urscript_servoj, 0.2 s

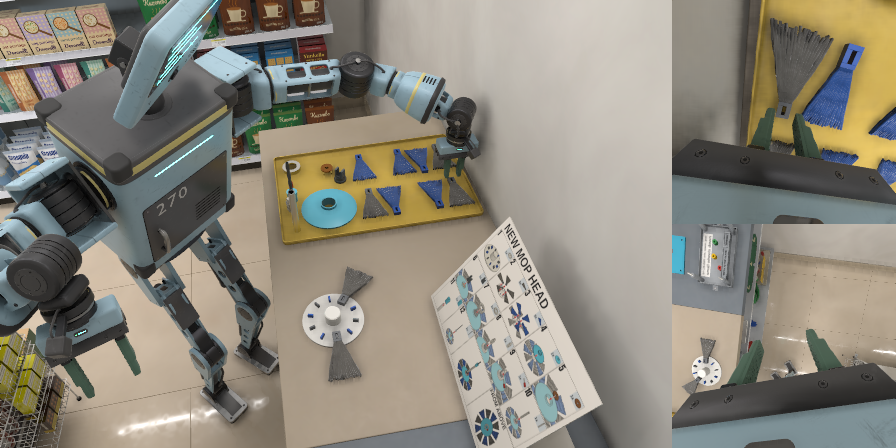R joints 134 73 -87 111 -90 105 -121, 437 -423 357, 32 -14 -94, -39 -92 0, 60. L joints 100 60 -103 48 -79 74 -58, 505 623 44, 0 -1 -100, -70 -71 1, 26. Torso joints 478. Base. Camera 966 -489 1073, -44 53 -73, 80 60 -5
servoj([2.3429, 1.2684, -1.5222, 1.9346, -1.5662, 1.8241, -2.1114]) # right
rq_move(115) # right
servoj([1.7536, 1.0525, -1.8054, 0.8354, -1.3770, 1.2955, -1.0164]) # left
rq_move(194) # left
set_torso([0.478])
set_base([0.000, 0.000, 0.0000])

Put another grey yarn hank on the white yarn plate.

servoj([1.7314, 1.0322, -1.8014, 0.8092, -1.3693, 1.2810, -1.0352]) # left
